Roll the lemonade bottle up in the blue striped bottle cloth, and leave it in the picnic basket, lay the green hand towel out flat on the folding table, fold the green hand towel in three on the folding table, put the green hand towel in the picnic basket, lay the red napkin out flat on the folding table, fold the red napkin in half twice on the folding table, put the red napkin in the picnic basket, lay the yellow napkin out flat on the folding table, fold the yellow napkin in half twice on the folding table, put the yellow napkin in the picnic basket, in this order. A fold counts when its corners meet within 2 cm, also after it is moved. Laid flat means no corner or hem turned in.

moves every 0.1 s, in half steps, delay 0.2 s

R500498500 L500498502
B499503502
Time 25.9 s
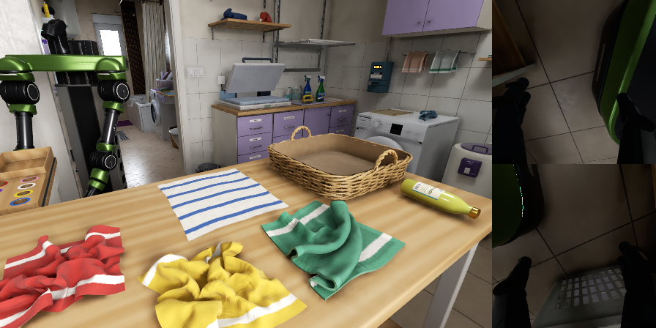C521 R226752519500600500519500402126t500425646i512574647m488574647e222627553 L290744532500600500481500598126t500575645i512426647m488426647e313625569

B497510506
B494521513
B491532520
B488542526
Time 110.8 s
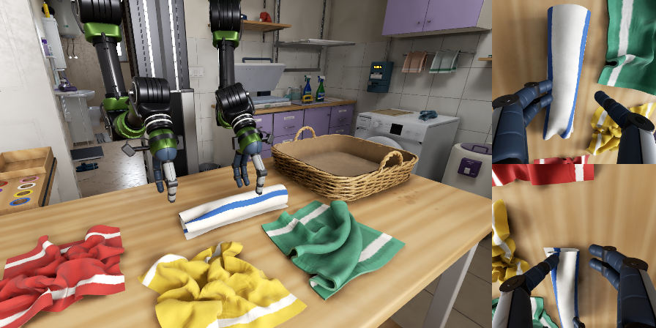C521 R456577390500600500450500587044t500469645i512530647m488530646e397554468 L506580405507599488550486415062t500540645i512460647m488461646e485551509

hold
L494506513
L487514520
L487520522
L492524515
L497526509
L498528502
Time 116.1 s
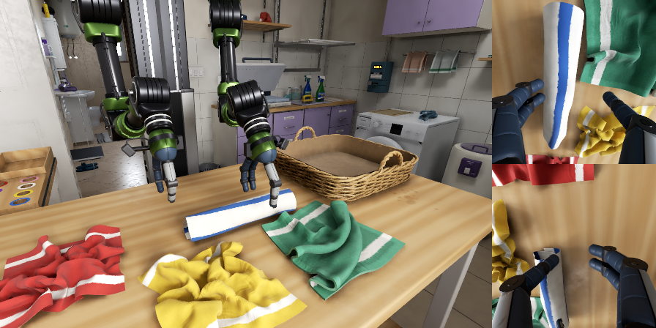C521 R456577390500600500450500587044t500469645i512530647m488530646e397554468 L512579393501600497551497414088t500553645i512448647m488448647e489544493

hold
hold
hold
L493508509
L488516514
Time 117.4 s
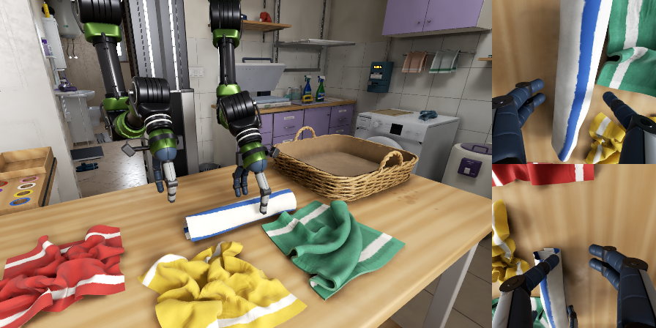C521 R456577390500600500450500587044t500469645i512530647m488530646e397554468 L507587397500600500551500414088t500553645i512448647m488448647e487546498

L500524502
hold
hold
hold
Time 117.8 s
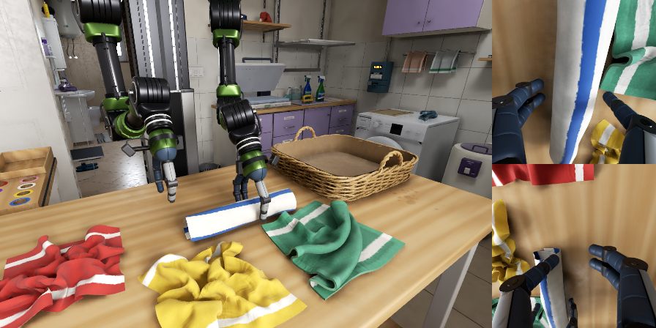C521 R456577390500600500450500587044t500469645i512530647m488530646e397554468 L507592397500600500551500414088t500553645i512448647m488448647e487546498

hold
Lt500496500i500504500m500504500
Lt500488500i500512500m500512500
Lt500488500m500512500
Lt500488500i500512500m500512500
Lt500488500i500512500m500512500
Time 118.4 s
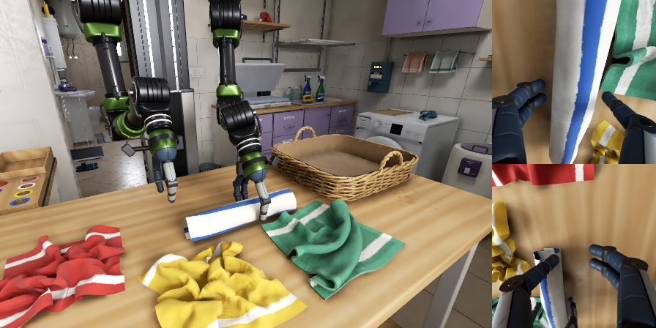C521 R456577390500600500450500587044t500469645i512530647m488530646e397554468 L507593397500600499551500414080t500549646i512451647m488452647e487546498

Lt500488500i500512500m500512500
Lt500488500i500512500m500511500
Lt500490498i500506499m500508499
Lt500480495i500513497m500515497
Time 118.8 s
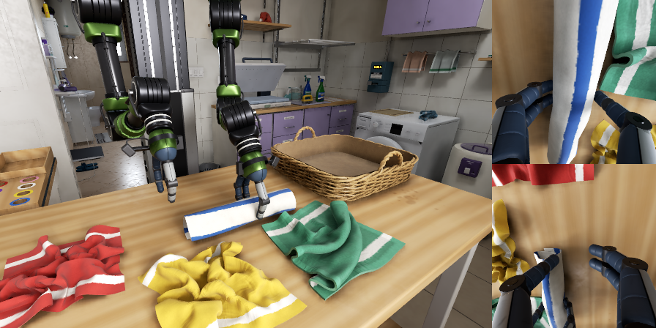C521 R456577390500600500450500587044t500469645i512530647m488530646e397554468 L507592397500600499551499414055t500537646i512465647m488465647e487546498

Lt500472492i500520495m500521495
Lt500473492
hold
L499500504
Li500520495
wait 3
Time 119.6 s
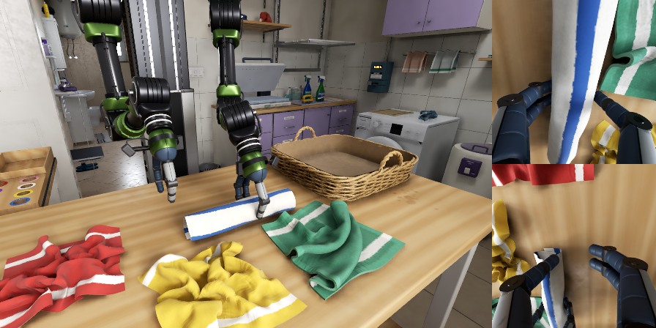C521 R456577390500600500450500587044t500469645i512530647m488530646e397554468 L507593397500600499551499414054t500537645i512466647m488465647e487546498

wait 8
L500472502
L501444504
L503422506
L503412508
L504410512
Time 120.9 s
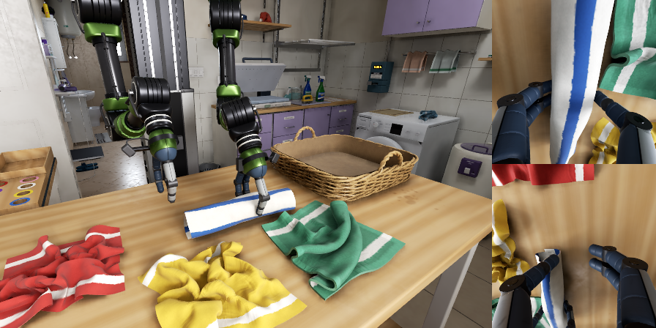C521 R456577390500600500450500587044t500469645i512530647m488530646e397554468 L507589398500600500551500414054t500536645i512466647m488465647e487546498

L506416513t500479494i500517496m500520495
L513428520t500512506i500493504m500493503
L520434525t500516507i500489504m500489504
L523444527
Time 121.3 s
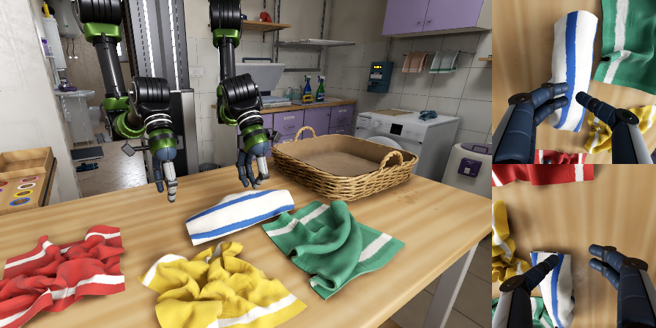C521 R456577390500600500450500587044t500469645i512530647m488530646e397554468 L508575399500600499551499414007t500510638i512486642m488486642e488546497

L517462519
L508480513
hold
hold
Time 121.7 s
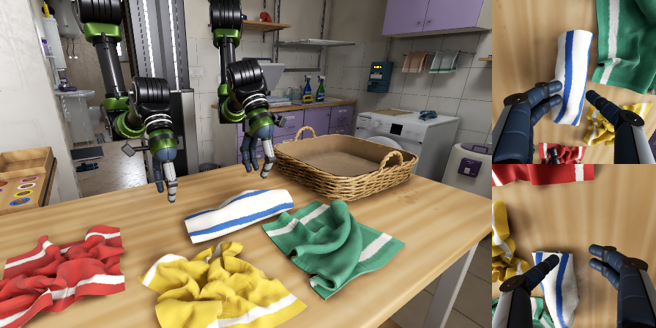C521 R456577390500600500450500587044t500469645i512530647m488530646e397554468 L511567402500600499551499414035t500527645i512474646m488475646e489545497

hold
hold
hold
R512500502t500494500i500506500m500506500 L501504504t500506500i500494500m500494500
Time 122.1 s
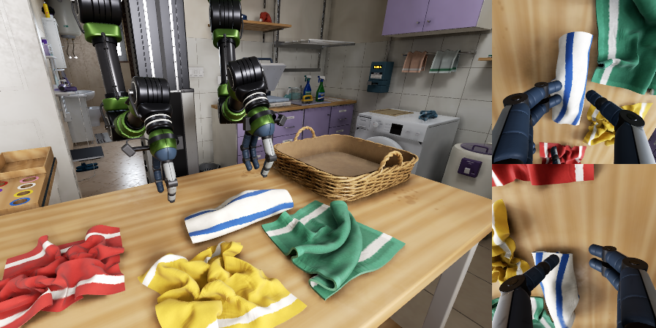C521 R456577390500600500450500587044t500469645i512530647m488530646e397554468 L511567403500600499551499414036t500527645i512474646m488474647e489545497

R525500502t500485500i500515500m500515500 L503510508t500515500i500486500m500485500
R535502502t500478500i500522500m500522500 L506516509t500522500i500478500m500478500
R539502504t500474500i500526500m500526500 L506516511t500526500i500474500m500474500
R541502505t500480500i500520500m500520500 L506516511t500522500i500477500m500477500
R541502503 L506516511
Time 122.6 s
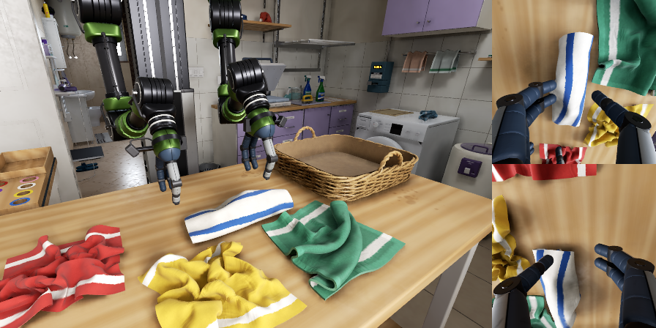C521 R459577390500600500450500587069t500456645i512542647m488542647e399553467 L512568403500600499551500414060t500539646i512462647m488462647e489546497

R541502503 L506516511
R539502504 L506518511
R539502504500498500500 L506518511
R541502503 L506518511
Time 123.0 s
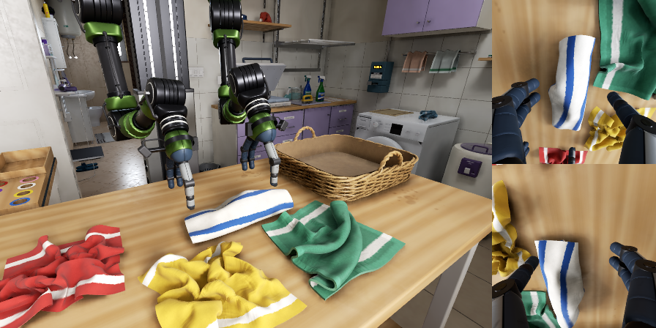C521 R465578390500600500450500587107t500437646i512562647m488562647e402553465 L513571405500600499551500414103t500561646i512440647m488440647e489547499

R541502501 L506516509
R541502503 L506516509
R541502501 L506516509
R539504504 L506516511
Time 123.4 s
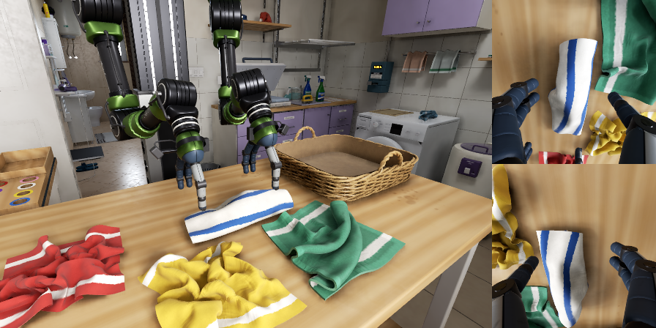C521 R472578391499600500449500586108t500437646i512562647m488562647e405552463 L514574406500600499551500414104t500561646i512440647m488440647e489548501

R539502504 L506518511
R539502504 L506518511
R539502504 L506518511
R539502504 L506516509
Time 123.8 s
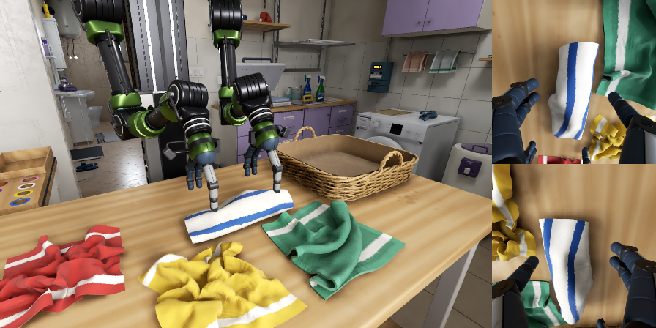C521 R478579391499600500449500586108t500437646i512562647m488562647e409550461 L515576407500600499551499414104t500561646i512440647m488440647e489548503

R529500501
hold
hold
hold
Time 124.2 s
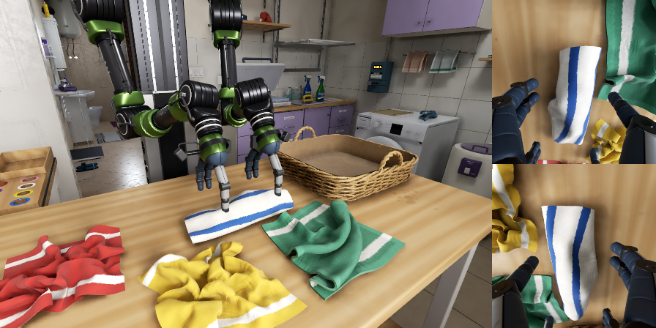C521 R484580391499600500449500586108t500437646i512562647m488562647e413549460 L516579409500600499551500414104t500561646i512440647m488440647e489549505

hold
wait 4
R498516502 L498516502
R498532502 L496532503
R499546504 L496546503
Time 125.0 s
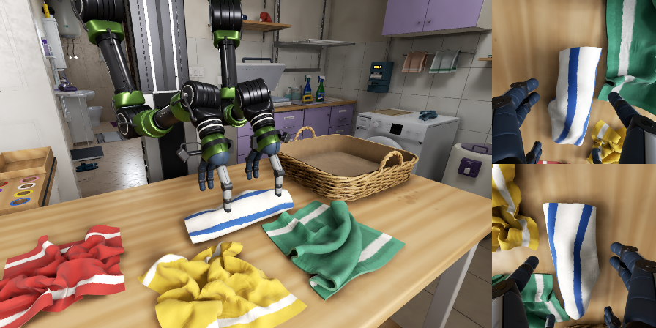C521 R485580391500600500449500586108t500437646i512562647m488562647e413549460 L516579409500600499551500414104t500561646i512440647m488440647e489549505

R499548504 L496550503
R499550504 L496550503
R498548502 L496548503500500500500
R498536502 L498534500
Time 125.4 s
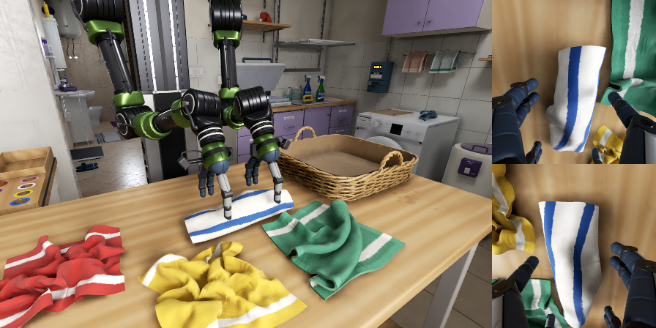C521 R485585391499600500449500586108t500437646i512562647m488562647e412549461 L516585409500600500551500414104t500561646i512440647m488440647e489550506

hold
hold
hold
hold
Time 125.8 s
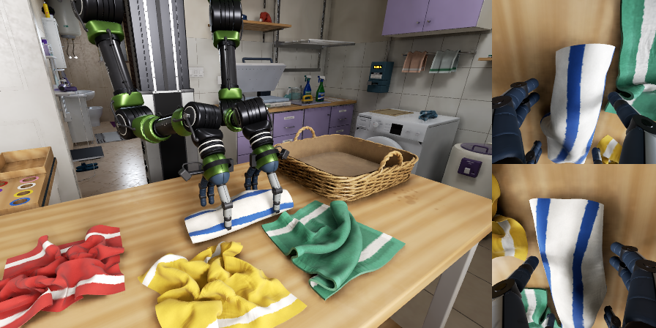C521 R485592391499600500449500586108t500437646i512562647m488562647e411550461 L515592409500600500551500414104t500561646i512440647m488440647e488550508

L498500502
R498502502 L498504502
R498508502 L498508502
R498512502 L498510502
R498512502 L498512502
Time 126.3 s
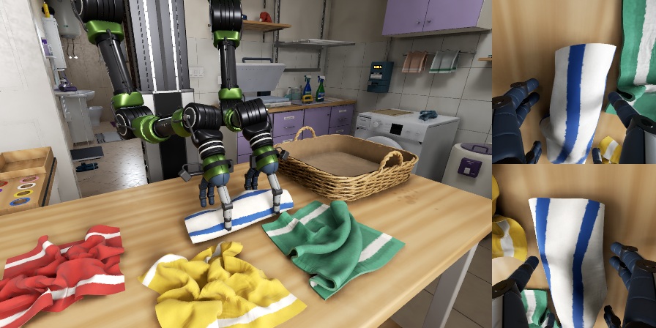C521 R485592391500600500449500586108t500437646i512562647m488562647e411550462 L515592409500600500551500414104t500561646i512440647m488440647e488550508

R500512500 L500512502
R500512500 L500512502
R500514502 L500512502
R498512502 L498512502
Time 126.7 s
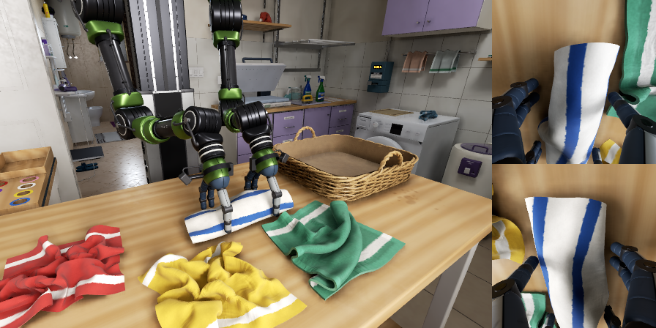C521 R485594391499600500449500586108t500437646i512562647m488562647e411550462 L515594409500600500551500414104t500561646i512440647m488440647e488550508

R498508502 L498510502
hold
hold
hold
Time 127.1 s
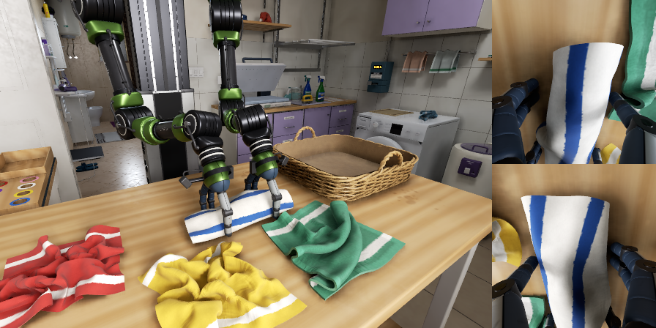C521 R485596391499600500449500586108t500437646i512562647m488562647e410550462 L515596409500600500551500414104t500561646i512440647m488440647e488550508

hold
R500500500t500508500i500493500m500492500 L500498500t500493500i500508500m500507500
Rt500512500i500490500m500488500 L502498498t500489500i500512500m500511500
R502498498t500512500i500490500m500489500 Lt500489500i500512500m500511500
R502498498t500512500i500490500m500489500 L502498498t500489500i500512500m500511500
R503498495t500512500i500489500m500488500 L502498498t500489500i500512500m500511500
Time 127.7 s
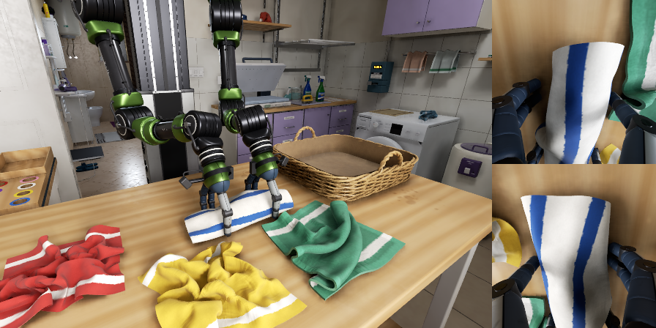C521 R485597391500600500449500586096t500443646i512557647m488556647e411550462 L515597409500600500551500414093t500556646i512446647m488445647e488550508

Rt500512500i500489500m500488500 L501498496t500489500i500512500m500511500
R501498496t500512500i500489500m500488500 L501498496t500489500i500512500m500512500
R501498496t500512500i500489500m500488500 L501498496t500488500i500512500m500512500
R501498496t500512500i500488500m500488500 L502498498t500488500i500512500m500512500
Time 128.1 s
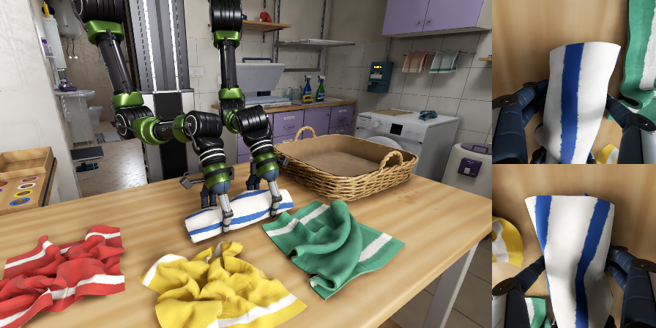C521 R486597390500600500449500586069t500457646i512545647m488542647e411550461 L516597408500600500551500414067t500543646i512460647m488458647e489550507

R502498498t500512500i500488500m500488500 L502498498i500507500
R502498498t500512500i500487500m500488500 L502498498t500488497i500509498m500508498
R502498498t500513500i500487500m500487500 L502496498t500477492i500518495m500517495
R501500496t500513500i500487500m500487500 L502496498t500470489i500524493m500523493
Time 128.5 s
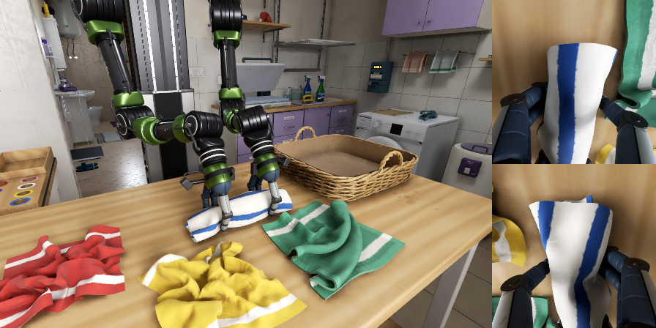C521 R486597389500600500449500586042t500471646i512532647m488529647e412550461 L516597407500600500551500414047t500533646i512469647m488469647e489550507

R501500496t500506499i500487499m500488499 L501496496m500522494
R501498496t500507499i500493499m500492499 L501496496t500479492i500519494m500520494
R502498498i500493499m500494499 L502498498t500485495i500515496m500516496
R504498497t500512496i500492497m500492497 L502498498t500490498i500511498m500512497
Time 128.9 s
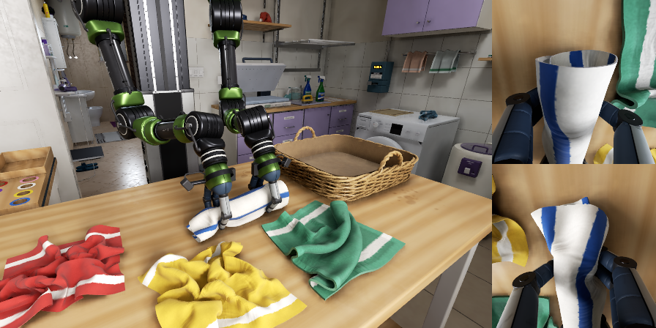C521 R487597389500600500449500586017t500483646i512518648m488517648e412549460 L517597406500600500551500414021t500517641i512480644m488478645e489549506

R504498497t500520490i500485493m500484493 L502498498t500494499i500508499m500508498
R503496495t500524487i500481491m500481491 L502496498t500496500i500506500m500506499
Rt500518491i500486494m500485494 L502496498t500498501i500504500m500504500
R501498496t500516492i500488495m500486494 L502496498t500499501i500503500m500502500
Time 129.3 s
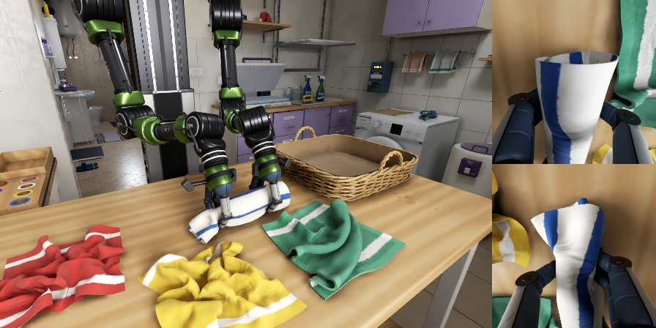C521 R487597388499600500449500586004t500490644i512511645m488511646e413549459 L517597406500600500551500414020t500518642i512481645m488480645e489549505

L501496496t500499501i500502500
R501498496i500489496 L501496496t500499500m500501500
Rt500515493 L502496498t500499500i500501500
L502496498t500499500m500501500
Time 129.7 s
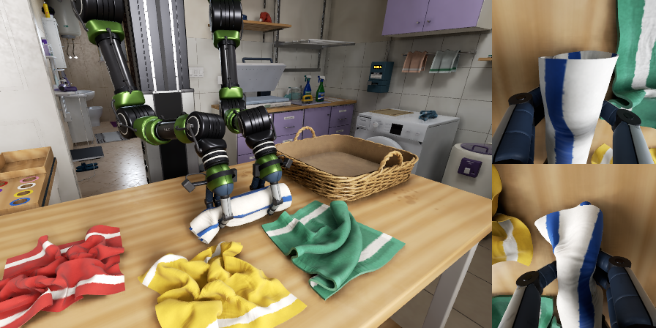C521 R488597387499600500449500586002t500491643i512510644m488511646e413549459 L517597405500600500551500414025t500521645i512480646m488479646e489549505

R500498500 Lm500501500
Rm500487495 Lt500499500i500501500
Rt500514493i500490496 Lt500499500
Rm500488495 L498498502m500501500
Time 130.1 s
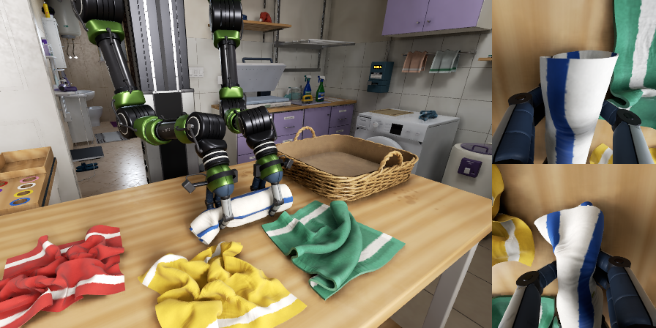C521 R488597386499600500449500586002t500491643i512510645m488511646e414548458 L518597404500600500551500414027t500522645i512479647m488478646e490549504

Rt500513494 Lt500499500
hold
Ri500491496m500489495 Lm500501500
hold
R498498502i500491497
hold
hold
Rt500512495m500489496
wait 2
Rt500511495i500492497m500490496
Ri500493497
Rt500510496m500491497 L498494502
R498496502t500509496i500494498m500492497
hold
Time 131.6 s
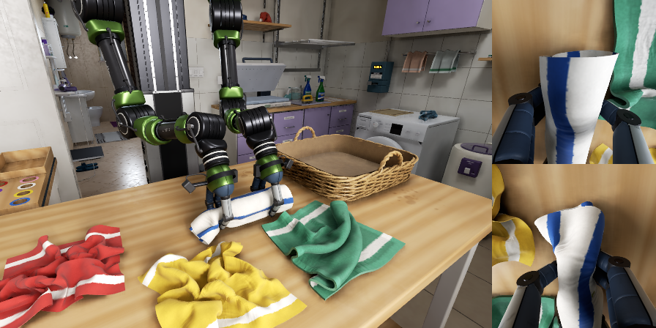C521 R488597386499600500449500586002t500491644i512510645m488511646e414548458 L518597404500600500551500414028t500523646i512478647m488477647e490549504

Rt500508497
Ri500495498
R498498502m500493497
Rt500507497
hold
R498494502t500506498i500496499m500494498 L498492502
R498490502 L498488502
R498488502 L498486502
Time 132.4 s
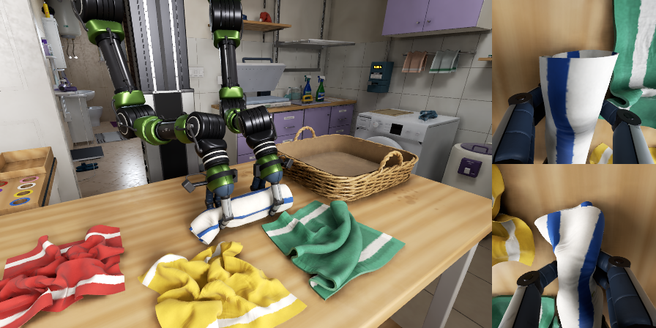C521 R488597386500600500449500586003t500490644i512510645m488511646e414548458 L518597404500600500551500414028t500523646i512478647m488477647e490549504

R498486502 L498486502
R498486502t500505498i500496499m500495498 L500486502
R500484502t500504499i500497499 L500484502
R500484502t500503499i500498499m500496499 L500482502
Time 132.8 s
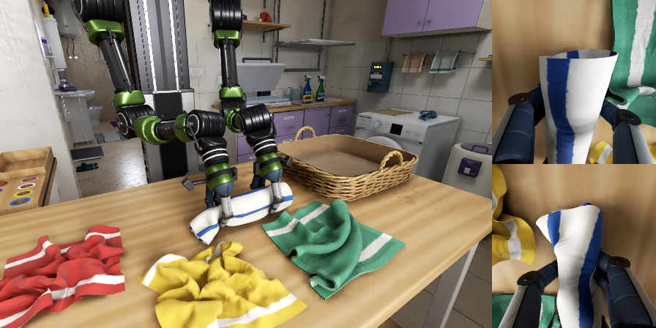C521 R488595387499600500449500586003t500491644i512511646m488511646e414548458 L518595404500600500551500414028t500523646i512478647m488477647e490549504

R500484502 L498482502
R498484502t500502499m500497499 L498484502
R498486502t500501500i500499500m500498499 L498486502
R498486500 L498486502
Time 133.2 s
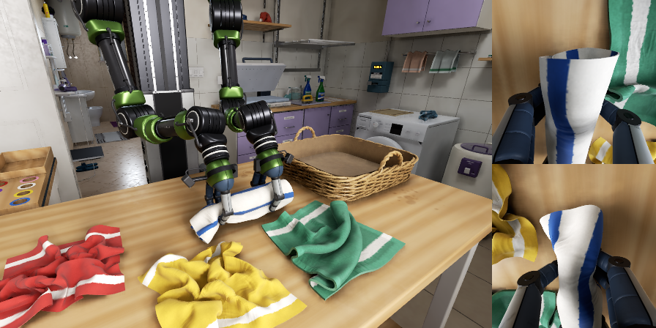C521 R488593387500600500449500586004t500490645i512511646m488511647e414548458 L518593404500600500551500414029t500523646i512478647m488477647e490548504

R498486500t500501500 L498486502
Rt500501500i500499500m500498500 L498488502
hold
Rt500501500
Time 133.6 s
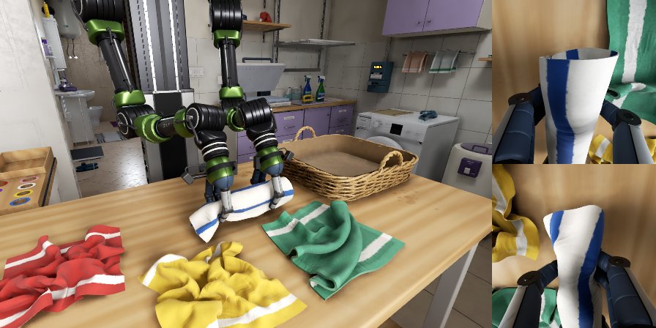C521 R488591386499600500449500586005t500489645i512511646m488511647e414548458 L518591404500600500551500414029t500523646i512478647m488477647e490548504

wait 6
L498498502
hold
hold
R498494502 L498494502
R498484502e502486498 L500484502e501486496
R498468502e502470498 L500468502e501470496
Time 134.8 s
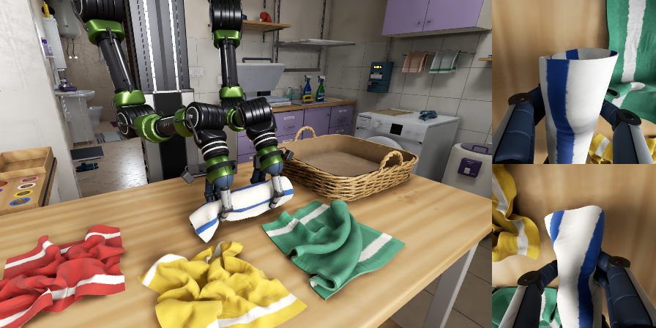C521 R488591386500600500449500586005t500489646i512511647m488512647e414548458 L518591405500600500551500414029t500523646i512478647m488477647e490548504

R500452502e502454498 L500452502e501454496
R498438502e504446497 L498436502e501444494
R498430502e503442495 L498430502e501442494
R498432502e503442495 L498432502e501442494
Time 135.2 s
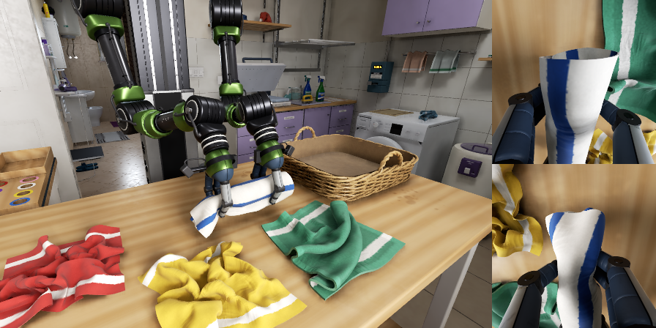C521 R488586386500600500449500586005t500489646i512511647m488512647e414545458 L518586404500600500551500414029t500523646i512478647m488477647e490545503

R498438502e501442496 L498438502e501442496
R500440502e502442498 L498440502e501442496
R500442502e502442498 L498440502e501442496
R500442502e502442498 L498442502e501442496
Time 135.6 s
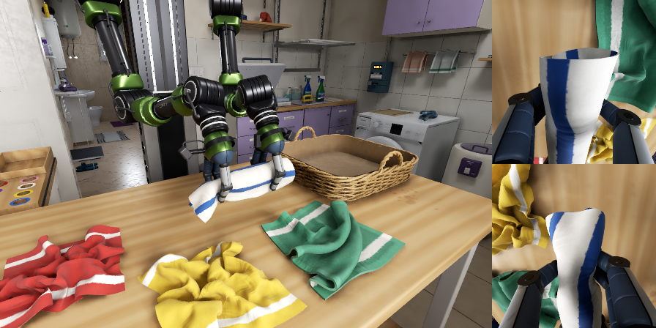C521 R488576386500600500449500586005t500489646i512511647m488512647e414536458 L518576404500600500551500414029t500523646i512478647m488477647e490536503

R498442502e502442498 L498442502e501442496
R498442502e502442498 L498442502e501442496
R498442502e502442498 L498442502e501442496
R498442502e502442498 L498442502e501442496
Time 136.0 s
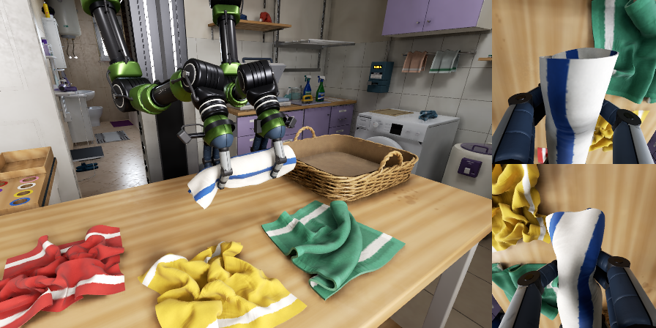C521 R488567386500600500449500586005t500489646i512511647m488512647e414527458 L518567404500600500551500414029t500523646i512478647m488477647e490527503

R498450502e500442498 L498448502e501442496
R498462502e500450498 L498460502e502450498
R498478502
hold
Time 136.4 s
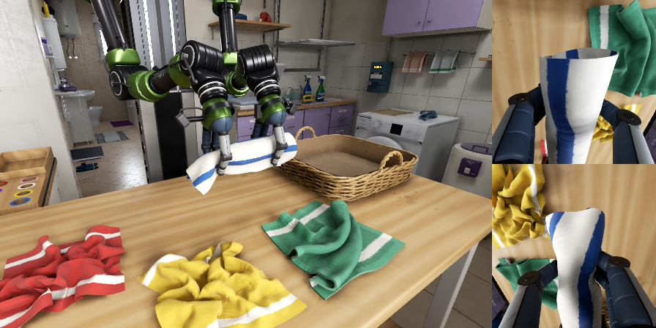C521 R488559386500600500449500586005t500489646i512511647m488512647e414518458 L518559404500600500551500414029t500523646i512478647m488477647e490518503

hold
hold
hold
hold
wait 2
